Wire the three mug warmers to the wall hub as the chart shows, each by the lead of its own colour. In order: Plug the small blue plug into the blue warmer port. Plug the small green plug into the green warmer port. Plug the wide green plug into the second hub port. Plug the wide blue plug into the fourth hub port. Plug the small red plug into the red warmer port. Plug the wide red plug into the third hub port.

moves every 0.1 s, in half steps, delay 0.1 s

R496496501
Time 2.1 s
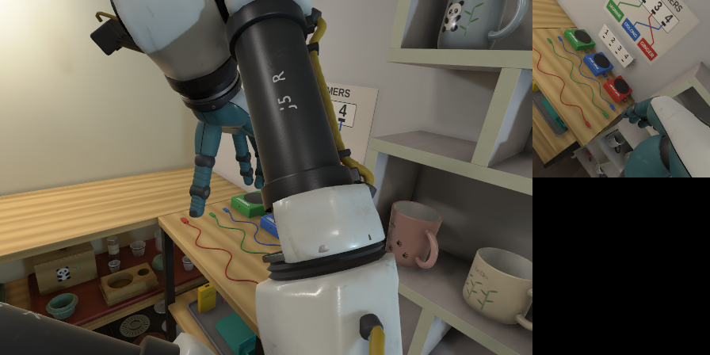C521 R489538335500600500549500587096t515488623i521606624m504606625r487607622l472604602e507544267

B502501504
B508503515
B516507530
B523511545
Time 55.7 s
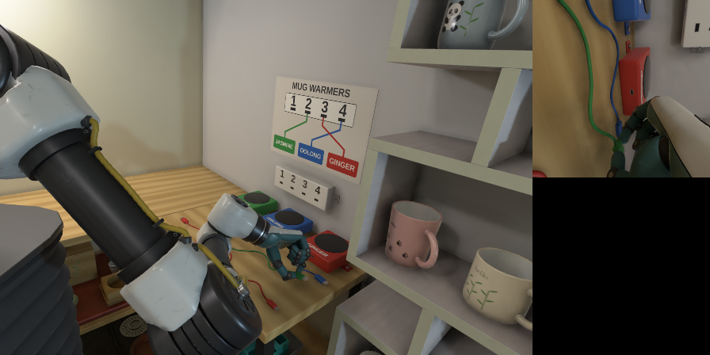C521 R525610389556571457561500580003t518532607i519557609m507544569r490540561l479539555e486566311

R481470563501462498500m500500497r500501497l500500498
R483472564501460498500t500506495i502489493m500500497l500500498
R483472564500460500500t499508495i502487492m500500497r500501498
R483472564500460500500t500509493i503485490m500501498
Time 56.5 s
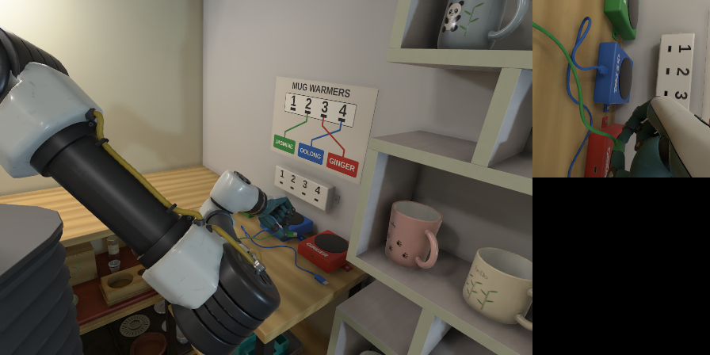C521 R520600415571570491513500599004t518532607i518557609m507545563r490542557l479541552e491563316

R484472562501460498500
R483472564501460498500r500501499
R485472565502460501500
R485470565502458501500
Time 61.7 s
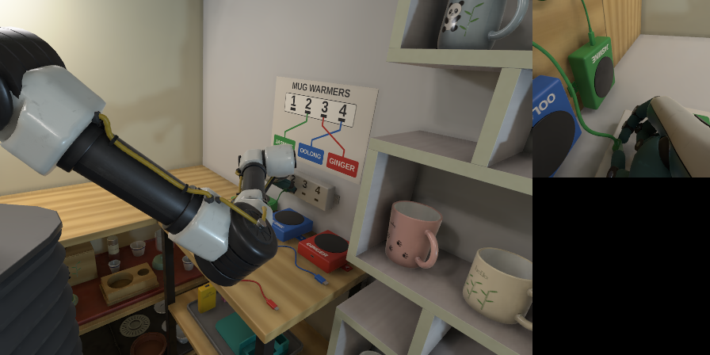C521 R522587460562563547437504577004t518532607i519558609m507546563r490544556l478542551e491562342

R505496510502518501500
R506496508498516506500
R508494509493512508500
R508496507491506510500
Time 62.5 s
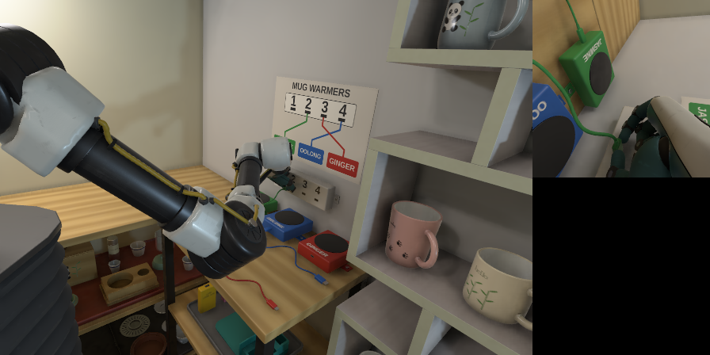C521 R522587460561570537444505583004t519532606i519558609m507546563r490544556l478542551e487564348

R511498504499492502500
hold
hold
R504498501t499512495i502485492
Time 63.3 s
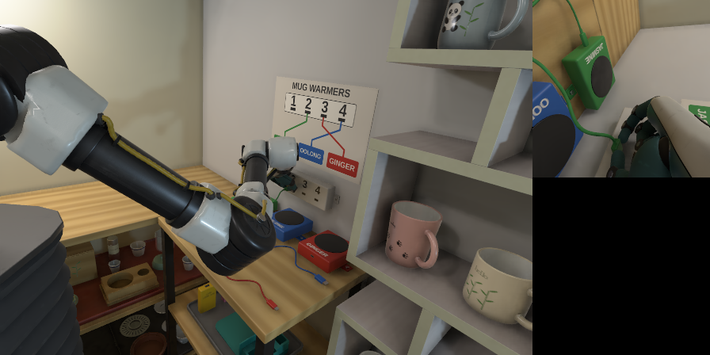C521 R522587460557571540439504579005t519532607i519558609m507546563r490544556l478542551e490561347

R478498482506494502500t500493500i499508499m500499505r500498504l500498504
R482500486504496501500t499498500i499506499m500498507r500497506l500499503
R485506489t499502500i499502499m500498507r500496505l501498506
Rm500499507r500499505l501499503
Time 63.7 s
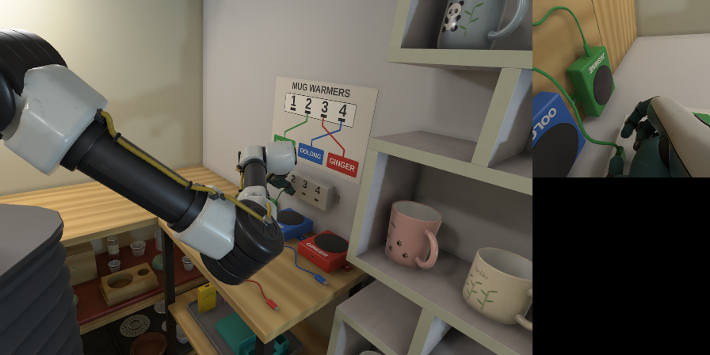C521 R519587458555571544437501578014t519525606i518566608m507544567r490542559l478540553e493560341

Ri500499500r500500504l500500502
Rl500500502
Rr500500502
Rr500500502
R499496497502500501500t500504500i500495500l501499502
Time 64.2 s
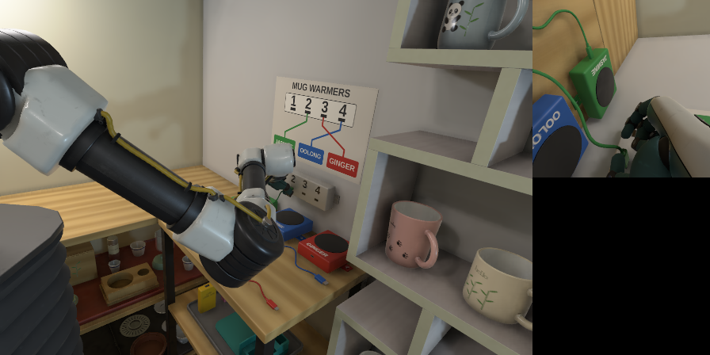C521 R518588457555571544437501578010t518529606i518565608m507543574r490540564l478540557e493560340

hold
R498498499t500504500
Rt500503500i501495500
Ri501495500
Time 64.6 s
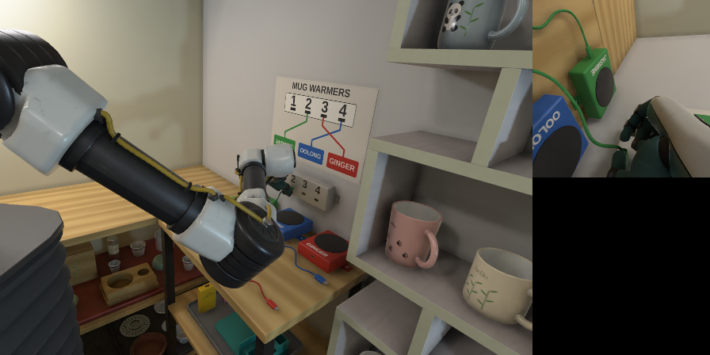C521 R518589457555571545437500578004t518533606i518561608m507543574r490540566l479539559e493560340

Rt500498500i501495500
Rt500496500i500495500
Ri500495500
Ri501495500
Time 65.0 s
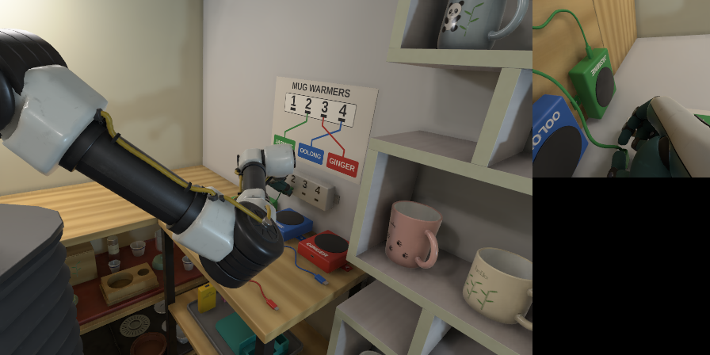C521 R518589457555571545437500578002t518531606i519555608m507543574r490540566l479539559e493560340

Ri501495499
Ri501495499
Rt500502500i500499499
Rt500506499i500497498m500500498r500500498l500501498
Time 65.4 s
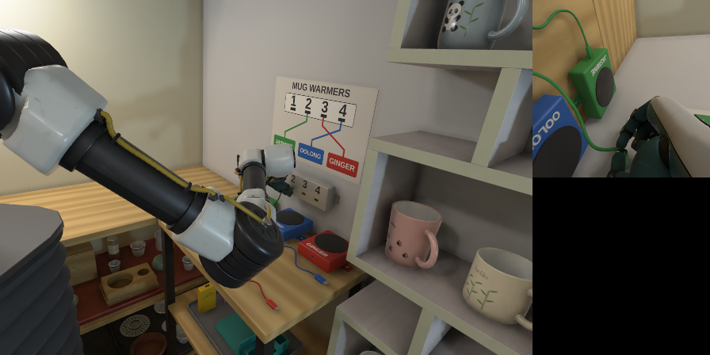C521 R518589457555571545437500578001t518530606i520550608m507543574r490540566l479539559e493560340

Rt500505500i500498499m499500501r499500500l500501500
Rt500505500
Rt500505500r500500501
Rt500506499i500499499
R501496498t500501499
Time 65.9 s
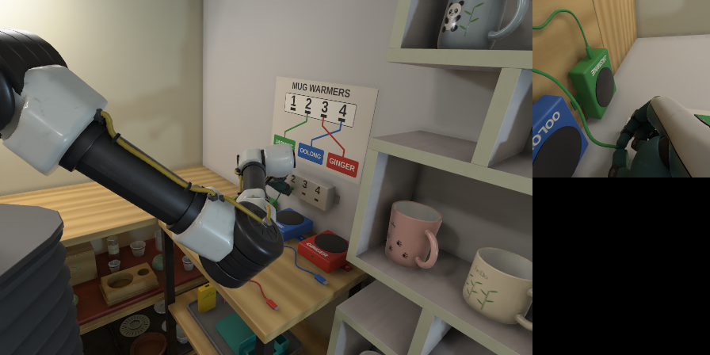C521 R518589457555571545437500578000t518535607i519550608m506543574r490540566l479540559e493560340

R502496501t500503498i501496497m500500499r500500499
R505494504t500505497i501494496m500500497r500500497l500500498
R508494507t501508496i502493495
R510494508m500500497r500500497l501500497
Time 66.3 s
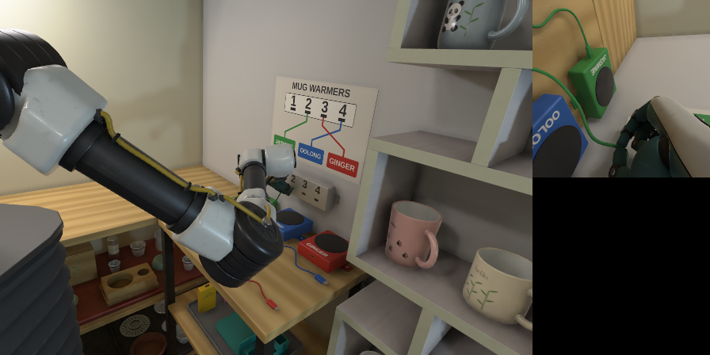C521 R518589457555571545437500578000t518536606i519550607m506543574r490540566l479540559e493560341

R510494508i501494497m500500497r500500497
R508494507t500506498m500500497l501501498
Rm500500497r500500497l500500498
R504498506m500500497r500500497l500500498
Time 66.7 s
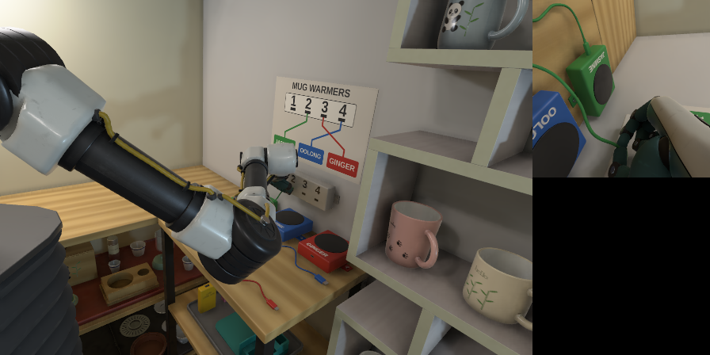C521 R519588458555571545437500578000t519537605i520548605m506543569r490540562l479540556e492560342

R504500506m500500497l500500498
R507500504m500500497r500501497l500501498
R508498503m500500497l500501498
R508496501l500501498
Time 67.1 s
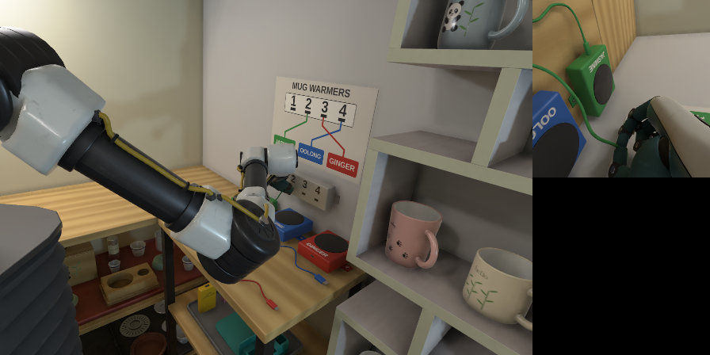C521 R519588459555571545437500578000t519537605i521548605m506543566r490540559l479540553e492560343

R508494503m500501498r500501498
Rl500501499
R507494504r499501499
R504496506m500501499r499502499
hold
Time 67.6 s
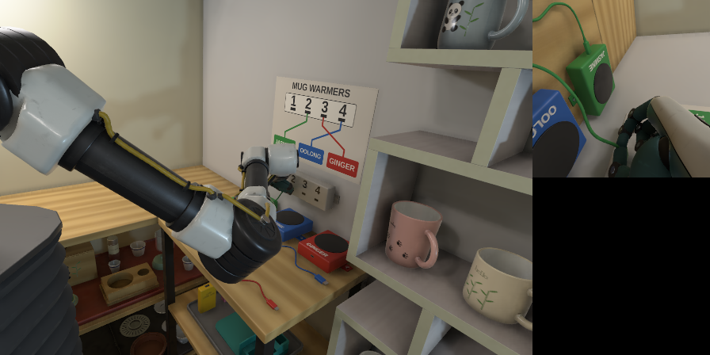C521 R520588458555571545437500578000t518537605i521548605m506544563r490542556l478542551e492560342

hold
hold
R506496506
R506494508
R504496508
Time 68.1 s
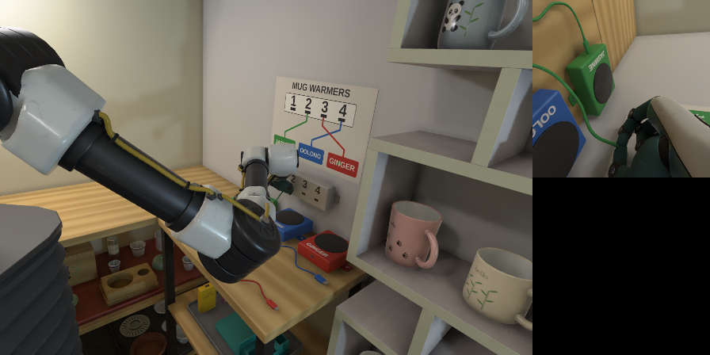C521 R520588459555571545437500578000t519537605i521547605m506545562r490543556l478542551e492560343

R506500508
R506502506
R509500505
hold
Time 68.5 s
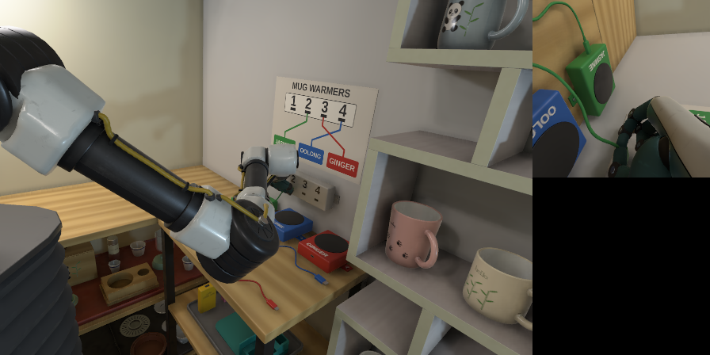C521 R520589459555571545437500578000t519537605i521547605m506545562r490543556l478542551e492561343

R509496505
R509494505
R508492507
R508494509
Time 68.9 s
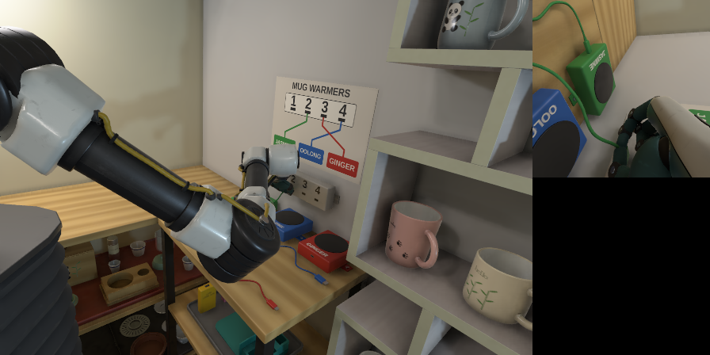C521 R520589459555571545437499578000t519537605i521547605m506545562r490543556l478542551e492560343

R507496511
hold
hold
R506496506
R504496501t499502500i499500500m500499503r500499502l500499501
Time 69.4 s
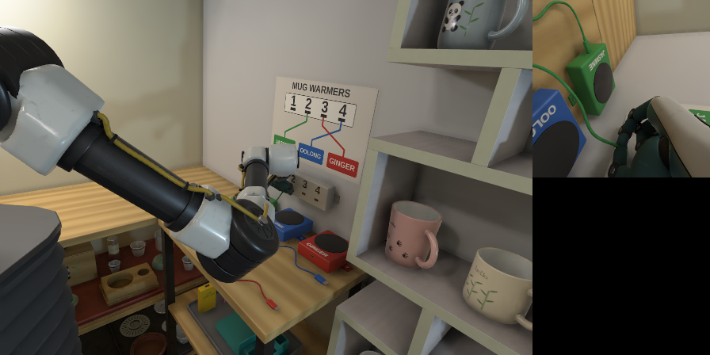C521 R520589459555571545437499578000t519537605i521547605m506545562r490543556l478542551e492561343

R503496499t499496502i498510502m500499506r501497504l501497503
R499496496t499493500i498518503m500499510r500497510l501498505
Rt499490501i497518502m500499508
Rt499492501i497518503r500500506l500500503
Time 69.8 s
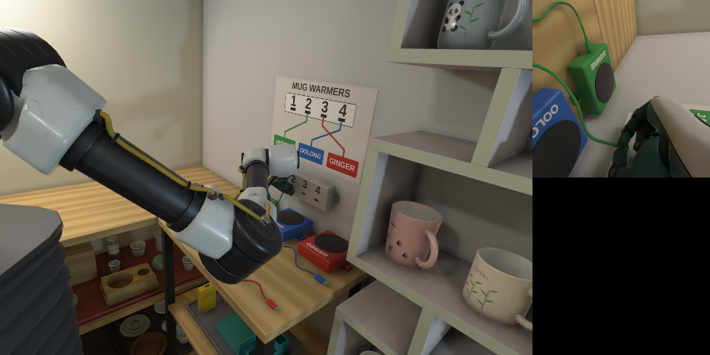C521 R520589458555571545437500578000t518535605i520551605m506544566r490541558l478540553e493560342

R496496499t500496501i499507500m500500502
Ri500501500m500500502l500500502
Rt500501500
Ri500498500l500500502
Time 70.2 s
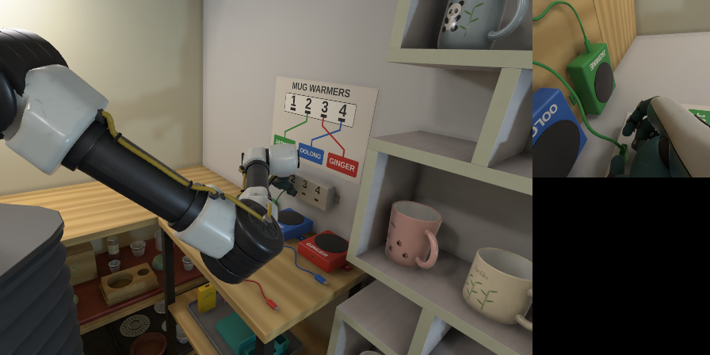C521 R520588458555571545437500578014t517527606i517569608m506543573r490540566l478540557e493560342

hold
R493486496t498488502i498512502
R486470491t498484510i497521515
R478458482499504502500t499476517i498532517
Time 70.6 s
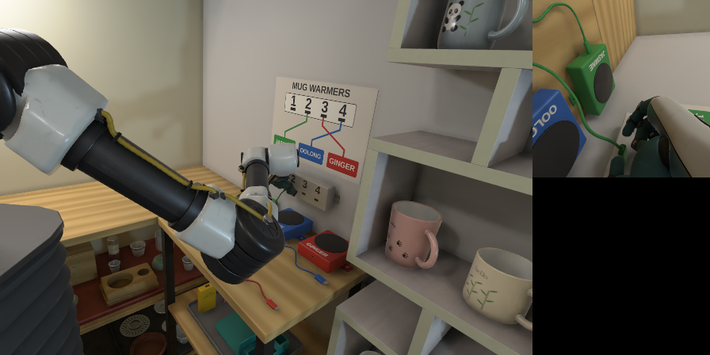C521 R520588458555571545437500578015t517526607i517569608m506543574r490540566l478540559e493559341

R471454474499512504500t498473514l501499501
R464460467498524506500t502479507i501511503
R461472466499532508500t500489502i501504500
R463480465499536510500t500497500
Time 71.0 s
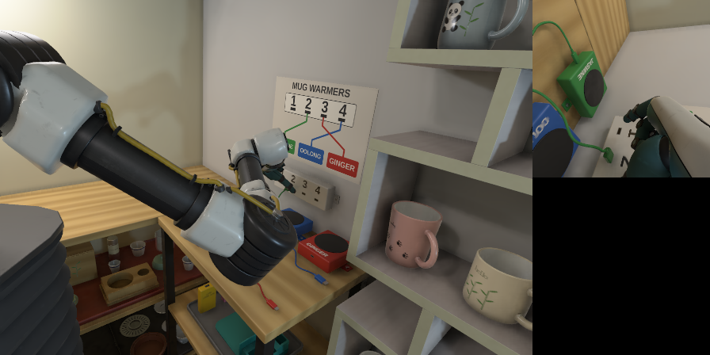C521 R514580452557573538446499584064t516493624i515601625m506543574r490540566l479539560e497556337

R463482465498536512500t499499500
R466482468499536510500t499499500
R471484474499530508500
R477486480500524506500
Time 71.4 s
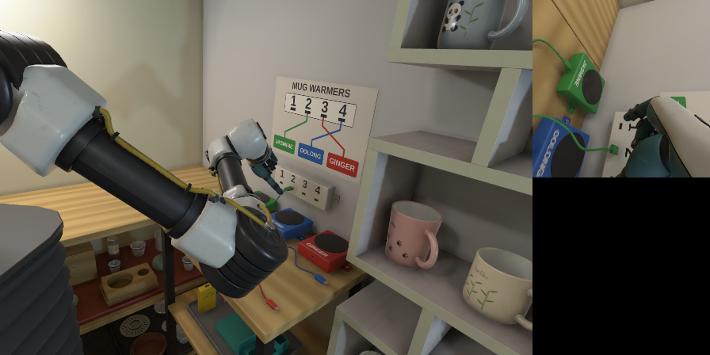C521 R507577445559577523469496595067t515491624i515603624m506543574r490540566l479539560e494560335

R484490486499516504500
R490494491499510502500
hold
R497496497
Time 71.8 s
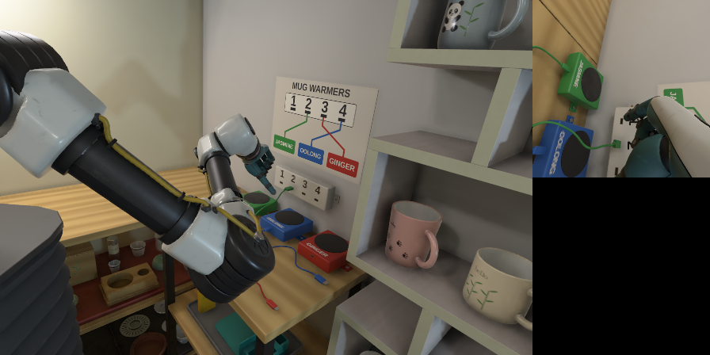C521 R505576442559579517479495598068t515490624i515603624m506543574r490540566l479539560e490564337

hold
hold
B499500499
B492497492
B480493480
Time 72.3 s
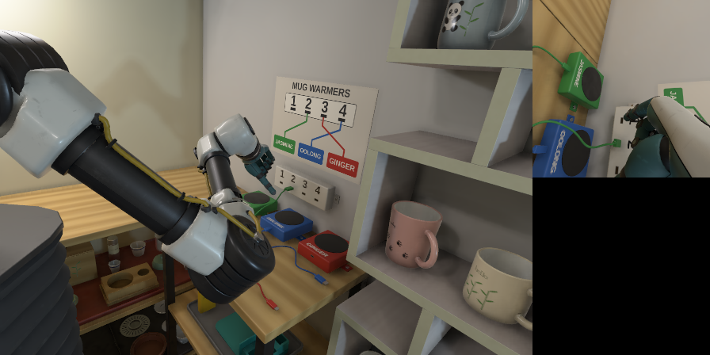C521 R505576442559579517479495598068t515490624i515603624m506543574r490540566l479539560e490564336

B468490468
B461488461
B460488460
B466489466
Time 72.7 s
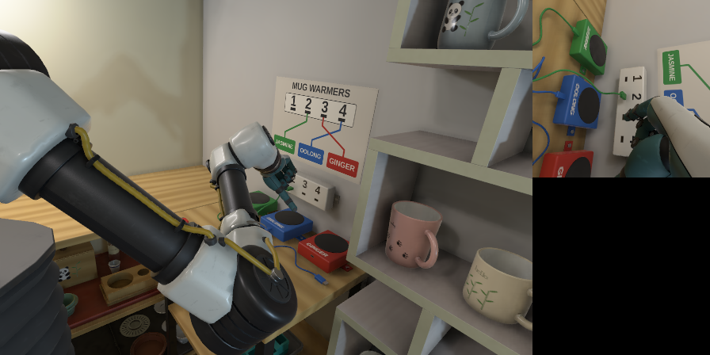C521 R520576416560579511488495599068t515490624i515603624m506543574r490540566l479539560e495563315

B478493478
hold
hold
hold
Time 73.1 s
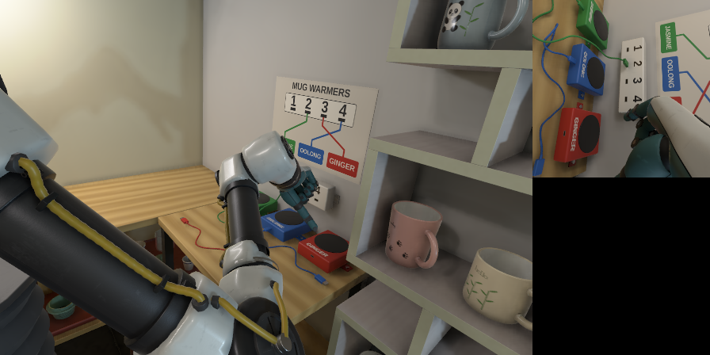C521 R527575400561579508494495600068t515490624i515603624m506543574r490540566l479539560e496565299

hold
R500494494500500500500
R500496494
hold
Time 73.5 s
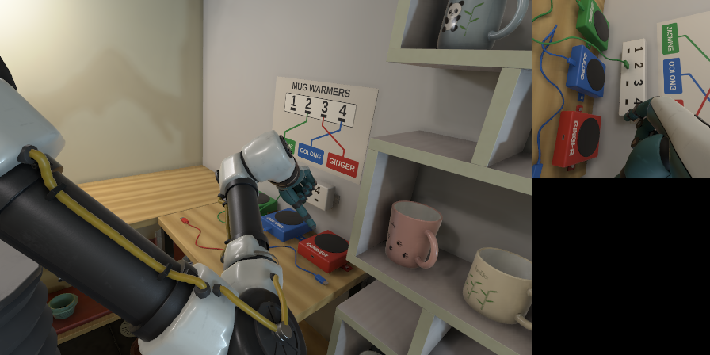C521 R527576401561579507494495600068t515490624i515603624m506543574r490540566l479539560e496564299

hold
hold
hold
R499502497499506502500
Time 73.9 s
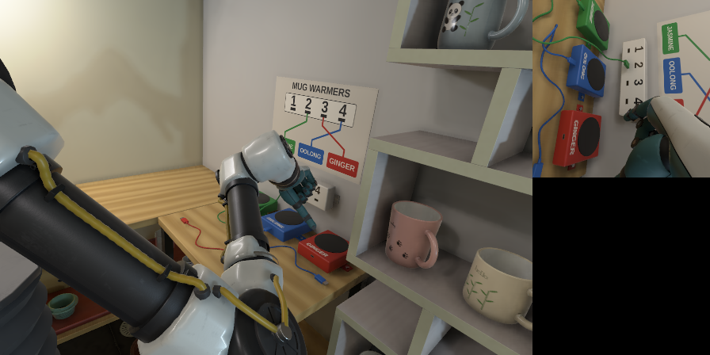C521 R527576401561579507494495600068t515490624i515603624m506543574r490540566l479539560e496564299

R499508496501512504500
R500516494500520506500
R501522490499528508500
R502528488499532510500
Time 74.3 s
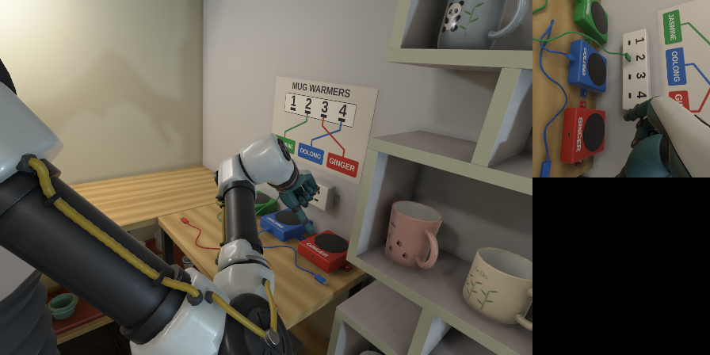C521 R527579400558581501504495600068t515490624i515603624m506543574r490540566l479539560e494567301

R502530488501536511500
R502532488500538513500
R502532486498540512500
R504532487498538512500
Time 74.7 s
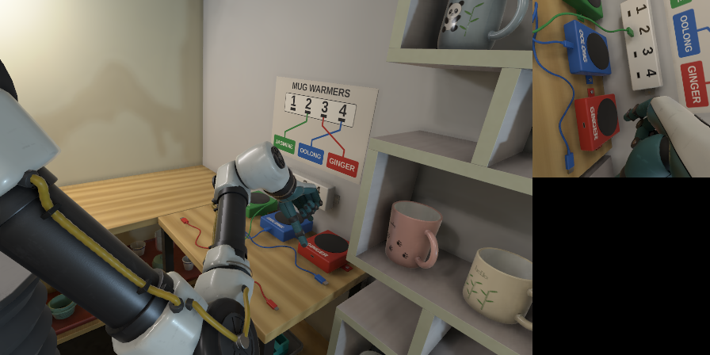C521 R528586397549586487529497596068t515490624i515603624m506543574r490540566l479539560e486574307

R504532487499538510500
R505532485499538510500
R505532485500538513500
R505532485500538513500
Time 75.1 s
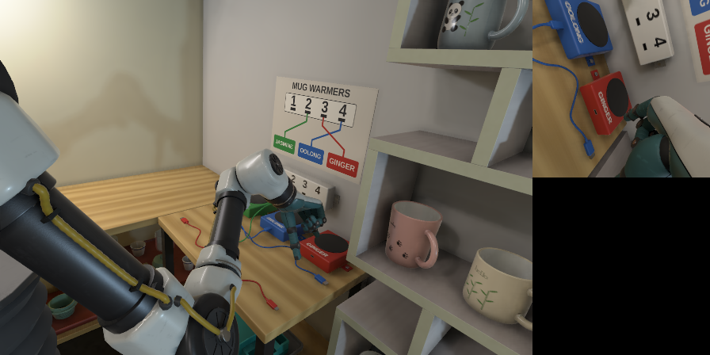C521 R529593394537589475554502584068t515490624i515603624m506543574r490540566l479539560e480577313

R503532484498536512500
R502526486499532510500
R504522489499526508500
R503514492501518504500
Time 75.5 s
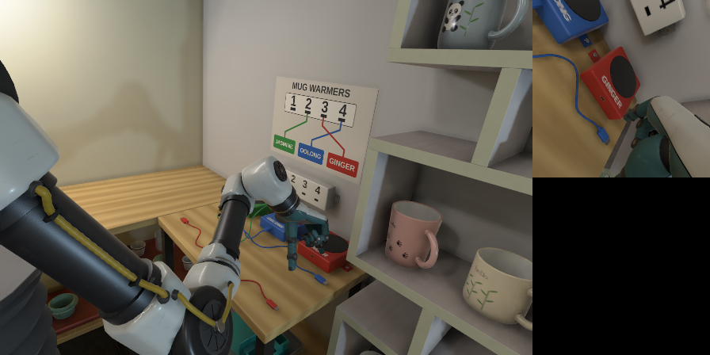C521 R529600391523592468571507570068t515490624i515603624m506543574r490540566l479539560e478577317

R499508496499512502500
R499502497499506502500
R499498497
hold
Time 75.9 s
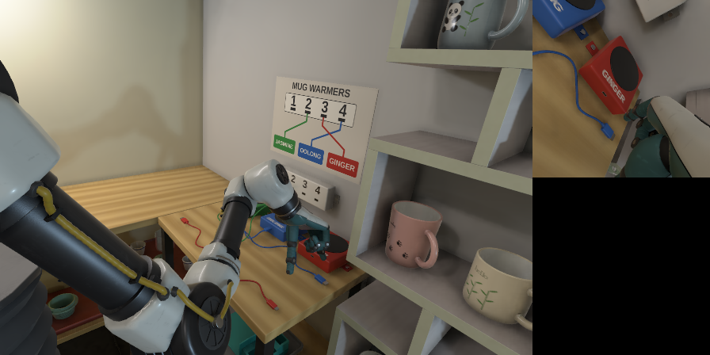C521 R529602390517592466577509563068t515490624i515603624m506543574r490540566l479539560e477577319

hold
hold
R499508497
R501520498500502500500
R501528498
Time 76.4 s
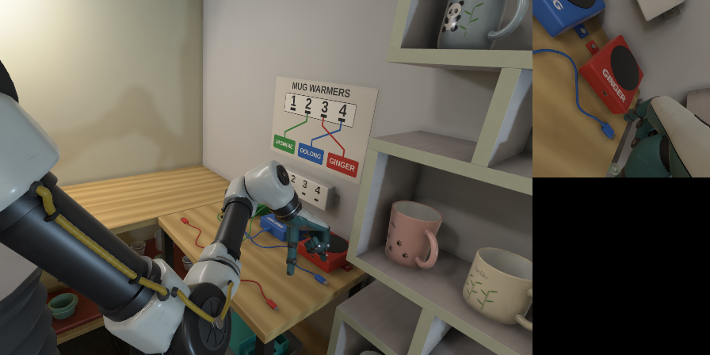C521 R530604390517592465577509563068t515490624i515603624m506543574r490540566l479539560e477577318

R500524500
R498524499
R498522499
R496520499
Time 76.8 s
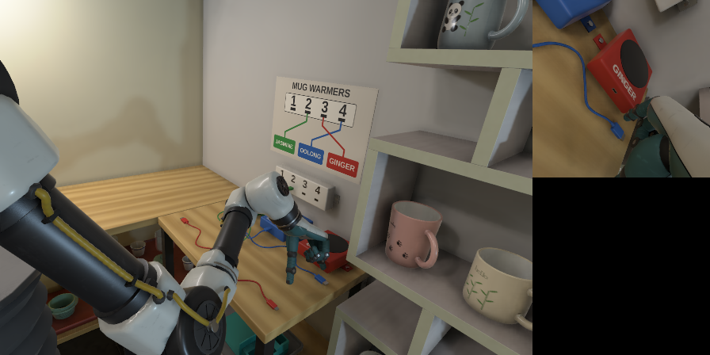C521 R530610390517592465578509562068t515490624i515603624m506543574r490540566l479539560e475578318

R498514499
R499506497
R499500497
hold
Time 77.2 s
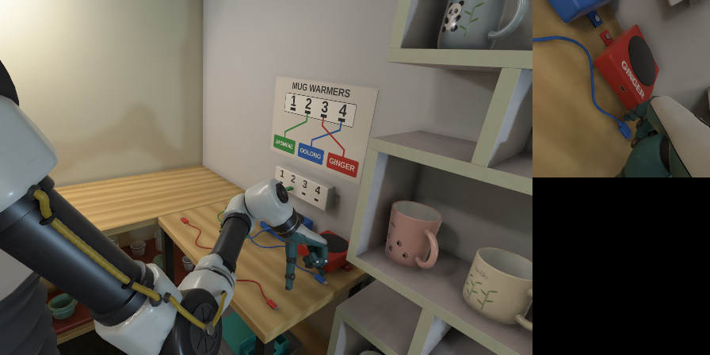C521 R530613390517592465578509562068t515490624i515603624m506543574r490540566l479539560e474579318

hold
R487496489t500513501i499486500
R473496479i499485499
R460496468i500487496
R454494462i501487483
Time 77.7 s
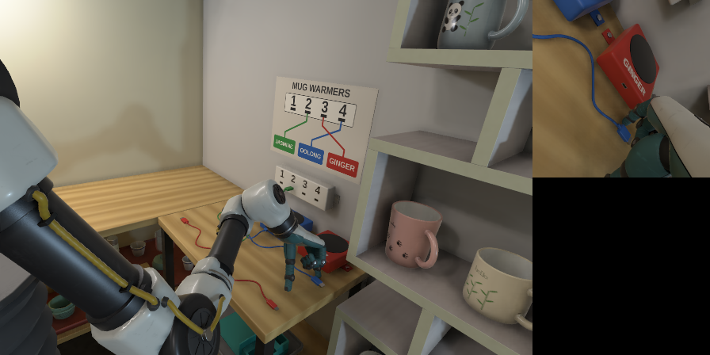C521 R528613388517592466578509562054t515498625i515591625m506543574r490540566l479539560e474580315

R457488465i501489484
R465480472t500499497i501490488
R483474488497502497500t500504494i501491497
R498474499494506494500t500509487i501493499
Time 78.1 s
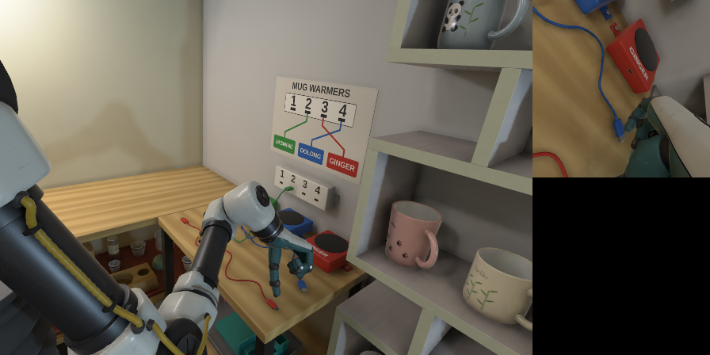C521 R520611382517592466578509562041t515504625i516577608m506543574r490540566l479539560e471583308

R511482512487514489500t501511483i501495499
R516494516482520486500t501510486i501496499
R517500520480522483500t501509493
R519500519479522480500t501510498
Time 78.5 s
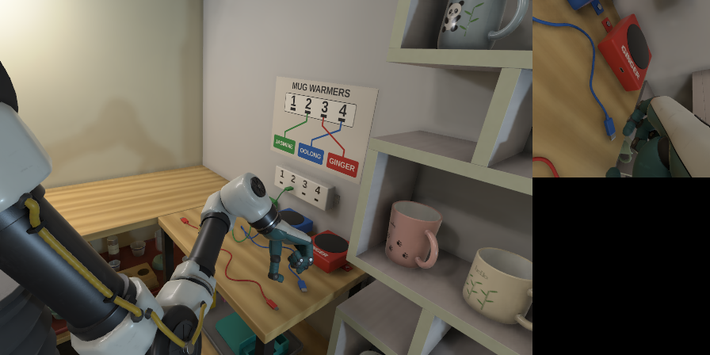C521 R521608383520588457583508555025t516516609i517569607m506543574r490540566l479539560e468583316

R521500520479522480500t500501500i500498500m500500499
R520500517479522480500t500501499i500496499m500500497r500500498l500501498
R516498514482520484500t500502500i499500501m500501500r499500500l500501500
R513498513485516487500i500501501m500500501r500500501
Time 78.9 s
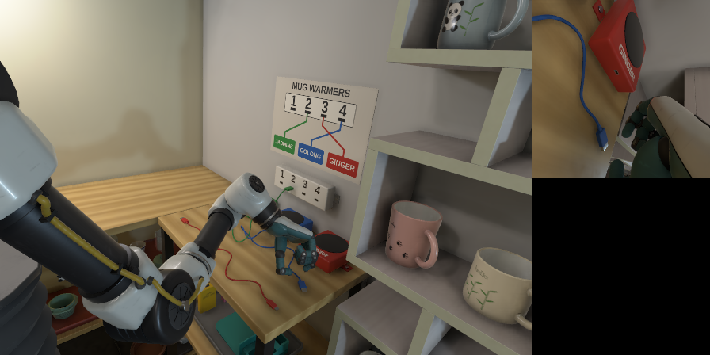C521 R526608386522578441592504540018t516521607i518566607m506543573r490540566l479539559e463580331

R508498509490510491500r500500501l500500501
R505498504494506494500t501502500i500501500
hold
R500496500
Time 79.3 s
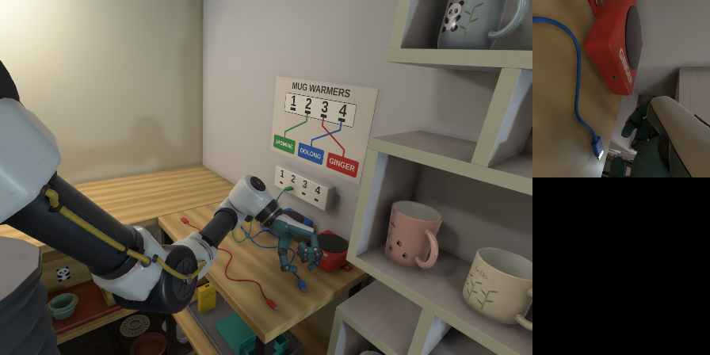C521 R528608388522571433595501532015t517525607i517567608m506543574r490540566l479539560e462576339

R498496499501500498500
hold
hold
R498496499500506500500
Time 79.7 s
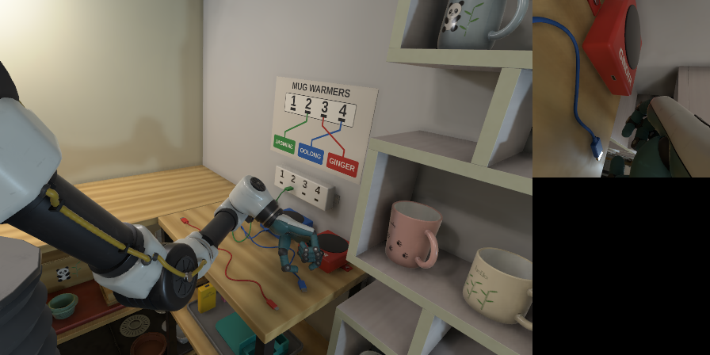C521 R528609388522571433595500531014t517526607i517568608m506543574r490540566l479539560e462576340

R498496499500512500500
R498496499500518500500
R498496499500520500500
R498496499500516500500
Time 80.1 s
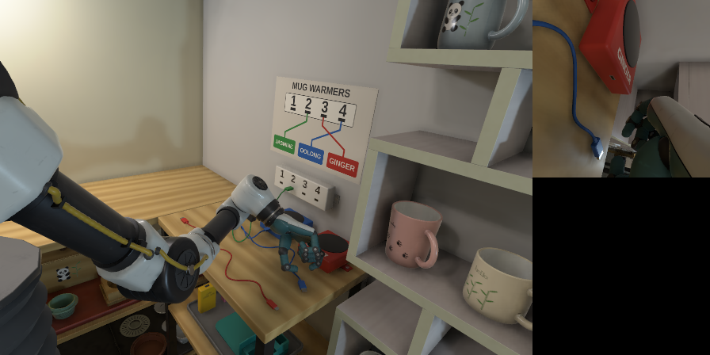C521 R528609388517570431597500524014t517526607i517568608m506543574r490540566l479539560e463574343

R499496497500512500500
R499496497
hold
hold
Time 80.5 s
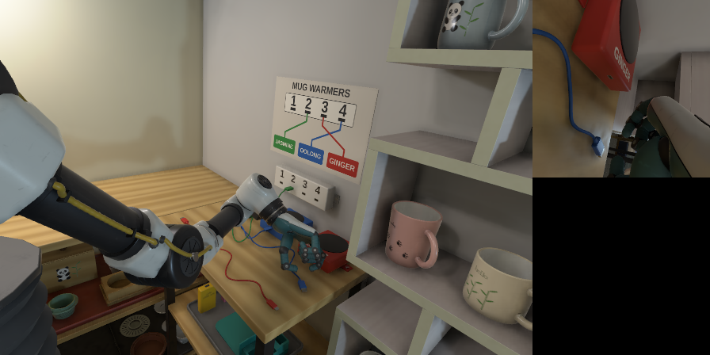C521 R528609388511570430599500516014t517526607i517568608m506543574r490540566l479539560e463571346

hold
R497510495
R499522491
R499534489
R499534491
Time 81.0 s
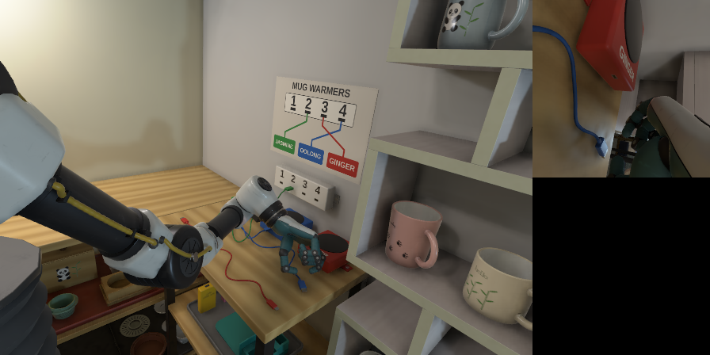C521 R528611388511570430599500516014t517526607i517568608m506543574r490540566l479539560e463572346

R497530495502500501500
R497518497
R499508497
hold
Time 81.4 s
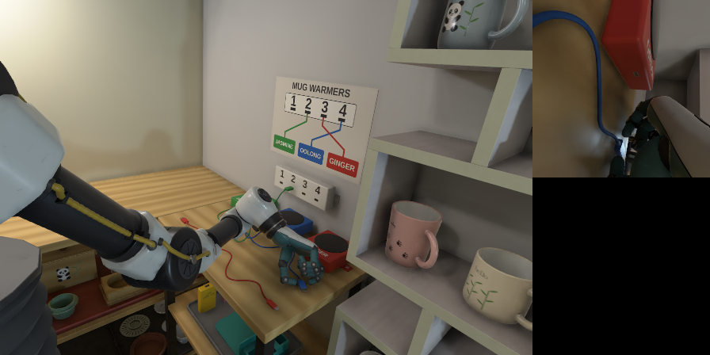C521 R528617387511571430599500516014t517526606i517567608m506543574r490540566l479539560e463572345

hold
Rt501505500i501495500
hold
hold
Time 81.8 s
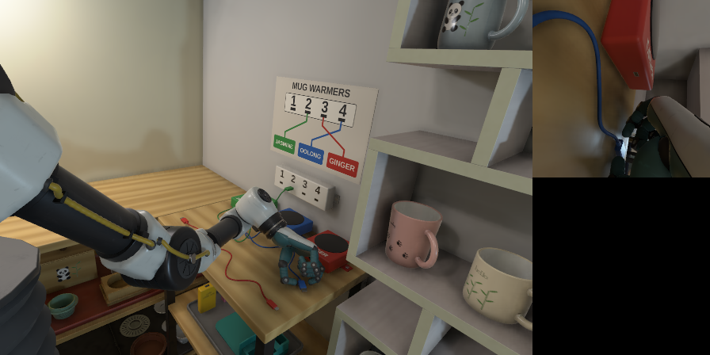C521 R528617387511571430599500516014t516526606i517567607m506543574r490540566l479539560e463572346

R494504498i501495500
hold
Rt501502500i501495500
Ri501495500
Rt501502500
